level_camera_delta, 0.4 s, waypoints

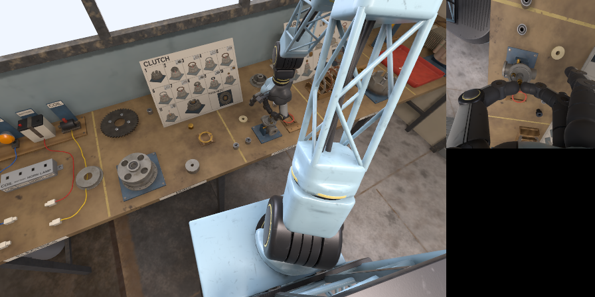R 202 705 616, 0 100 1, -55 -1 84, 1, tips 0 -14 158, 30 95 176, 0 9 160, -30 95 176. Camera 835, 0 85 53, 100 0 0

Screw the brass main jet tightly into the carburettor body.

R502500500500593501499t500505497i500501500m500492497r500501500
